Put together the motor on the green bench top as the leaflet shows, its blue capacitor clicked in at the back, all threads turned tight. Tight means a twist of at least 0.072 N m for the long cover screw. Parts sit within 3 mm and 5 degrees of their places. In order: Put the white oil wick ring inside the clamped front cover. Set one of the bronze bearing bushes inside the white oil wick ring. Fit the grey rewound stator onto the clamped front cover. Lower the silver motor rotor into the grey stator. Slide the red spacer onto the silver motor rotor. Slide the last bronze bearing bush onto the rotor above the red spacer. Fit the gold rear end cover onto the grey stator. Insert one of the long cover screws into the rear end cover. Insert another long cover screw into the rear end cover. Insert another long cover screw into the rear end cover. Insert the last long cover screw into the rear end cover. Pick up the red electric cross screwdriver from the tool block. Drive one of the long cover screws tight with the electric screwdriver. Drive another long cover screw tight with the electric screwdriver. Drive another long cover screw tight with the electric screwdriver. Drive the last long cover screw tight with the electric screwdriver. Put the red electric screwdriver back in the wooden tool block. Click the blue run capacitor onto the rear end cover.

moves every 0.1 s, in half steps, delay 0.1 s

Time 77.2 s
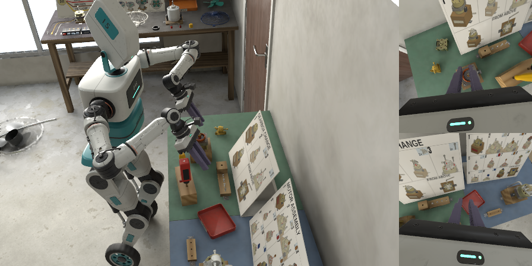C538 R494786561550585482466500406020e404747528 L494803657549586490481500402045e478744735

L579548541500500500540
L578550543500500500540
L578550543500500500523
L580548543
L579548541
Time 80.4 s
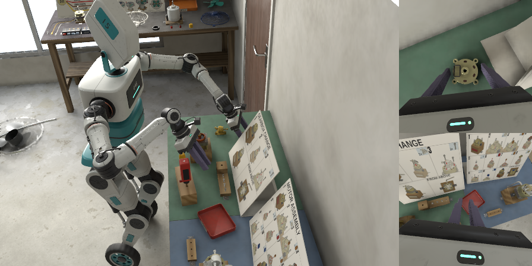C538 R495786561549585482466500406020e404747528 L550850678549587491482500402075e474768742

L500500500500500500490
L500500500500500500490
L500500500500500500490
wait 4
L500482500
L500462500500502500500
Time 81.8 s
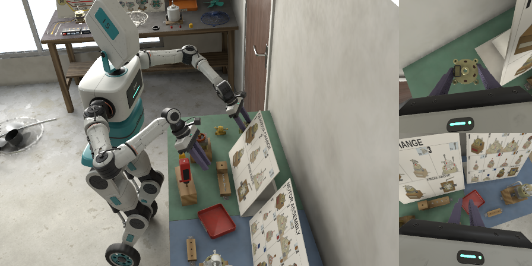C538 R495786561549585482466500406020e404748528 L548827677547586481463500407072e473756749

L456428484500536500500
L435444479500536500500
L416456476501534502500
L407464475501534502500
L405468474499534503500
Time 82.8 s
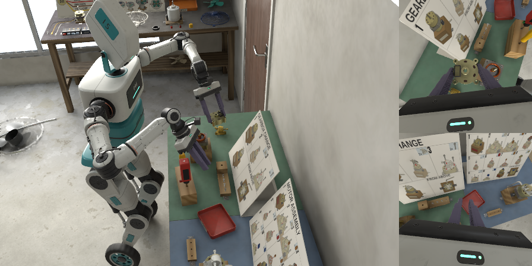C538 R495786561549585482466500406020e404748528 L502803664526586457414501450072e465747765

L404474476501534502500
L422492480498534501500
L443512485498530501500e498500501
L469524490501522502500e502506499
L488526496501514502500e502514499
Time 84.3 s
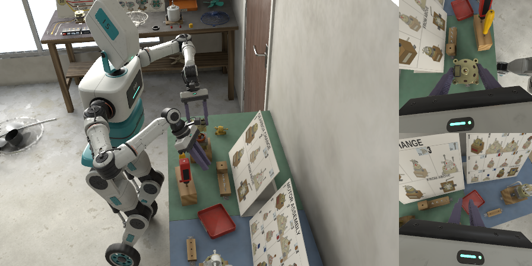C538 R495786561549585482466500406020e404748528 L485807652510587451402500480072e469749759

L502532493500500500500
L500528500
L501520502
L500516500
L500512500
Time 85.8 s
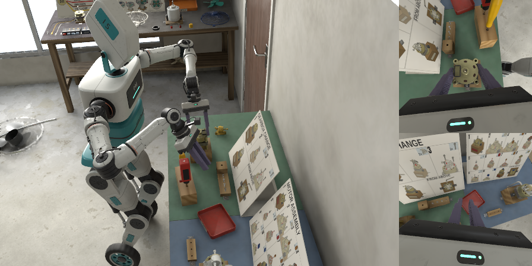C538 R495786561549585482466500406020e404748528 L485821651510587451402500480072e469756758

L498502501
hold
hold
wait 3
L501502502
hold
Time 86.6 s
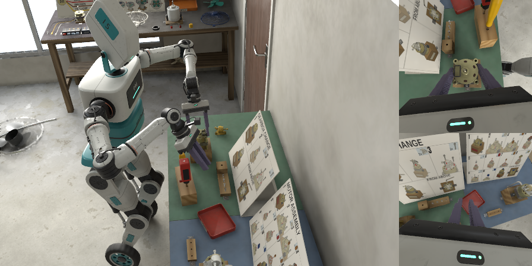C538 R495786561549585482466500406020e404748528 L485821651510586451402500480072e469756758

hold
L500502500500500500518
hold
hold
hold
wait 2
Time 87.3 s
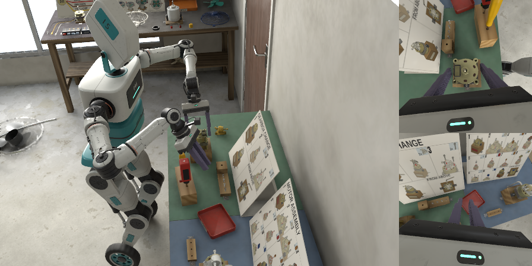C538 R495786561549585482466500406020e404748528 L485821651510587451402500480090e469756758

hold
hold
R503506507501506502504 L500482500
R506514517503512503500 L500464500e501476502
R511526530505518507500 L503446501500492500500
R515534539506524511500 L504436505500480500500
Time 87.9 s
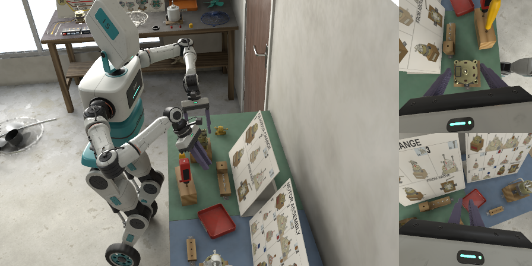C538 R496789565545587480459501409024e410748530 L485814651511586451403500478090e469752758

R517538545507528512500 L515442522500472500500
R517540547509532512500 L527456539499466498500
R517542551509532512500 L535470553499464498500
R517542551509530512500 L540478562498464501500
R519540551511532511500 L542480566498466501500
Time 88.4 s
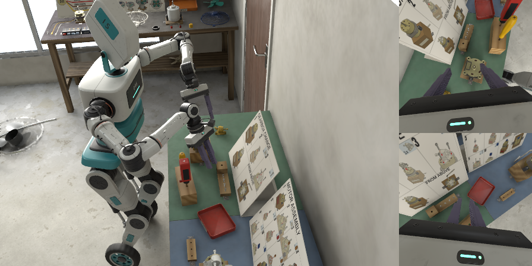C538 R501800578528593477434501425024e429751542 L493802662527586456414500448090e464747766

R519540551511532511500 L540480566500466500500
R518540553512530508500 L539480564500464500500e473488531
R518540553512530508500 L540480566499464498500e473488529
R520542552514532508500 L540480566499464498500e475492524
R520542554513532506500 L540480566500464500500e478494521
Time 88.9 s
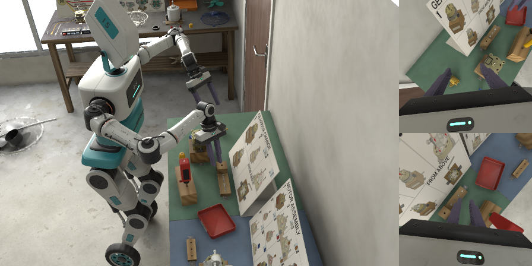C538 R506813594511598482412501452024e442755556 L505796683542585468440500420090e456745775

R520540554513530506500 L540480566500464500500e479492518
R520538554515530505500 L538478569502464499500
R519540551515532505500 L538480569502464499500
R519542546514530503500 L538480567499464498500
R513546536512528504500 L538480567499464498500
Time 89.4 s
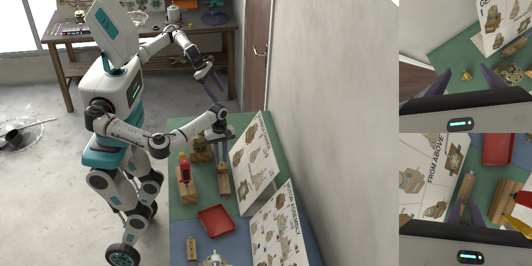C538 R511823607502600493403500477024e449762569 L514791700550585482467500406090e451743780

R508546522511526502500 L538478567500466500500
R504538511511520500500 L534480562502468499500
R502526506506512500500 L529484555501470497500
R501512502502506499500 L521488539499478498500
L514492525500488500500
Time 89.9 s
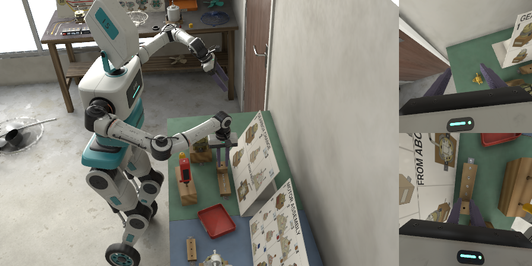C538 R512832611500600500400500493024e449767571 L523786715553584497495499400090e449743781

L507496512
L501500502502498499500
hold
L499500498500500500500
hold
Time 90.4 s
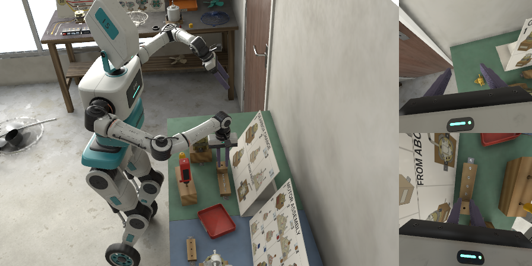C538 R512832610500600499400500493024e449767571 L523786717553585498497500400090e449743781

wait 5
R500514489
R499530481502500499500
R500544483
R501548491
R501544497
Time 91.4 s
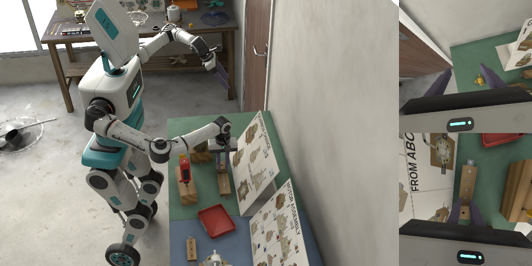C538 R512839607500600500400500493024e447770570 L523786717553585498497500400090e449743781

R499532498
R500516500
R500506500
hold
R500500500500500500476
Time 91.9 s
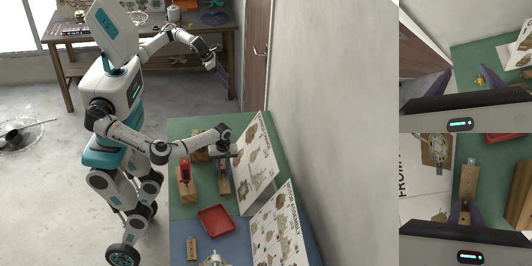C538 R512845607500600500400500493024e447772570 L523786717553585498497500400090e449743781

hold
hold
hold
hold
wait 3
R500482500
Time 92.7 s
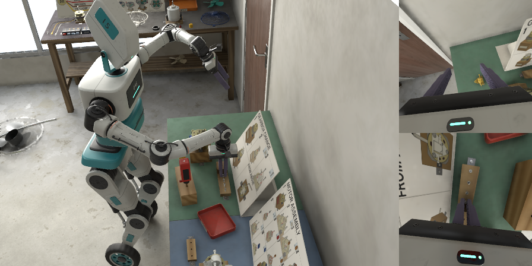C538 R512845607500600500400500493008e447772570 L523786717553585498497500400090e449743781

R500462500500498500500
R498440501500492500500
R496426508500482500500
R486426531500474500500
R472432555501468502500
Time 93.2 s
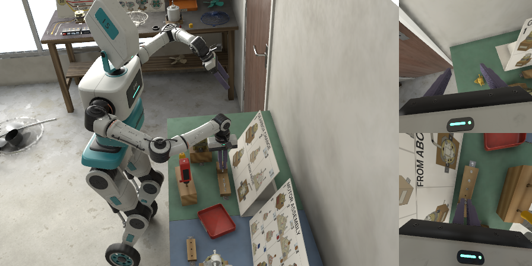C538 R510827612501600500403501478008e448765568 L523786717553585498497500400090e449743781

R464436571499464503500
R462440576499464503500
R460442577500466500500
R460442577500466500500
R463442578501464502500e517452534 L500500500
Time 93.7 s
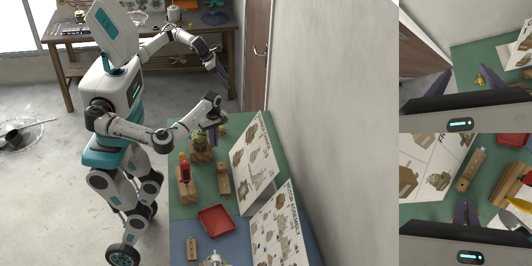C538 R500812631501600500414501449008e452758575 L523786717553585498497500400090e449743781

R464444575501464502500e515450535
R470468562501468502500e513472534
R479496546503470501500e507496525 Le498496501
R488514526502478499500
R495522508500486500500
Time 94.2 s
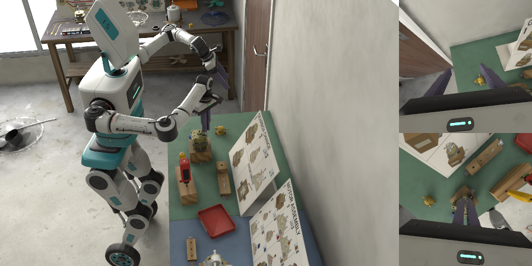C538 R493805645500600500432500426008e455752582 L524786717553584498497500400090e449742781

R498520501
R502506499502498499500
hold
R500500500500500500500
hold
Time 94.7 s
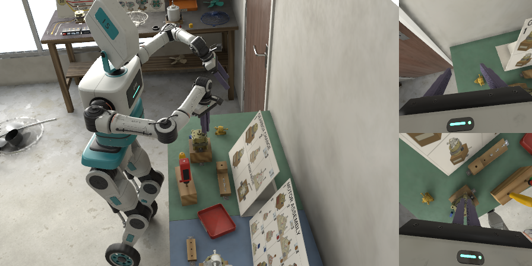C538 R493808646500600501435501424008e455753582 L523786717553585498497500400090e449742781

hold
hold
R501506502
R501514502
R501516502
R501512502
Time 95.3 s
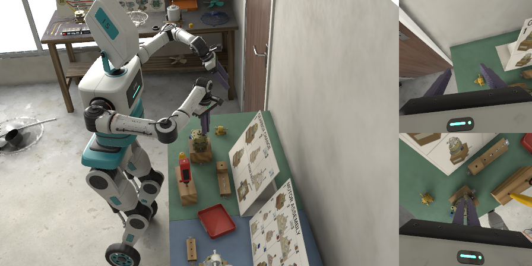C538 R493810646500600500435500424008e455754582 L523786717553585498497500400090e449742781

R500506500
hold
hold
hold
R500510500
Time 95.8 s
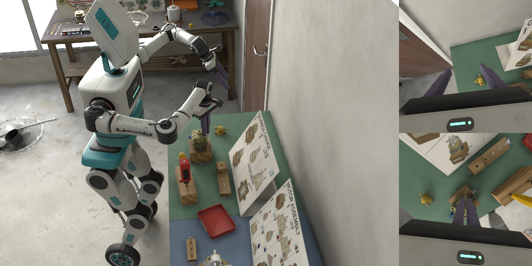C538 R493811646500600500435500424008e455755582 L523786717553585498497500400090e449742781

R500520500
R500520500
R500514500
R500508500
hold
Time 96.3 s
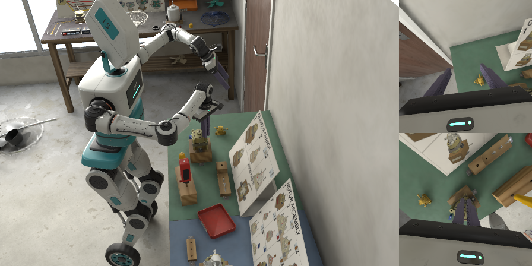C538 R493815646500600500435500424008e454757582 L523786717553585498497500400090e449742781

hold
hold
R500500500500500500510
R500500500500500500507
hold
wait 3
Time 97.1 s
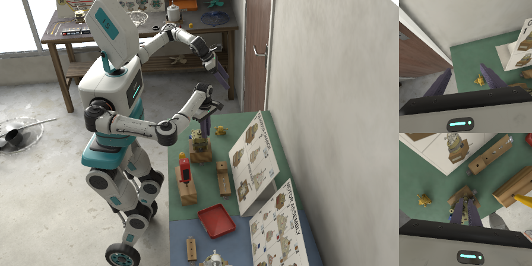C538 R493815646500600500435500424015e454757582 L523786717553585498497500400090e449742781

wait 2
R500482500
R500462500500502500500
R500440500500508500500
R504434492500516500509
R515468467500526500500e497474480
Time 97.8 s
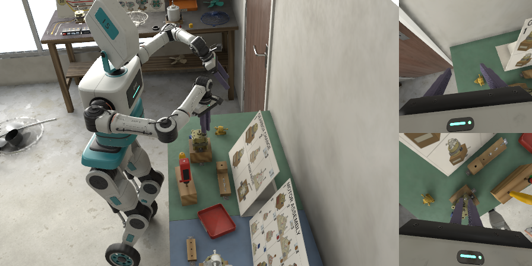C538 R494803645501600501430501429015e455751582 L523786717553585498497500400090e449742781

R528510436500534500500
R536536418500536500500
R538546413500534500500
R539550415500534500500
R538548413498536501500
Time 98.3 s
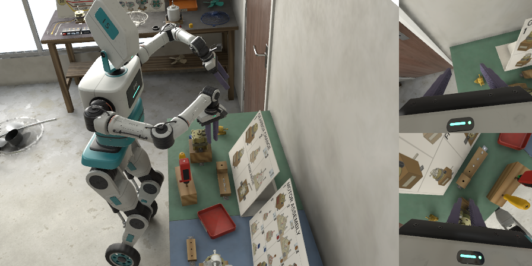C538 R503812624500600501411501455024e451754571 L523786717553585498497500400090e449742781

R538548413498536501500
R537548416499534498500
R532554431499532498500
R524558449499530498500
R513550472500524500500
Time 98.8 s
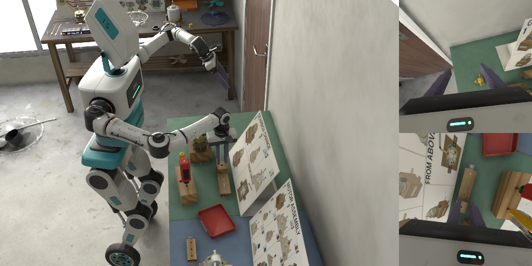C538 R512828603500600500401500488024e447760565 L523786717553585498497500400090e449742781

R507536489500516500500
R501520497
R500506500
hold
hold
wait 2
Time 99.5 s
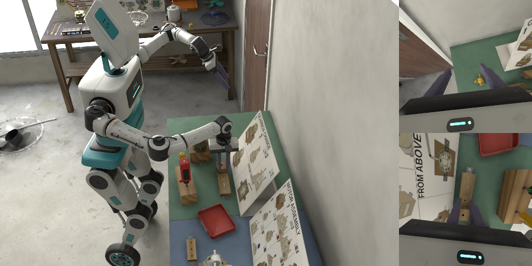C538 R513832603500600500400500493024e447762566 L523786717553585498497500400090e449742781

R499514492
R501532485
R501546485497502499500
R501548491
R501542497500500500500
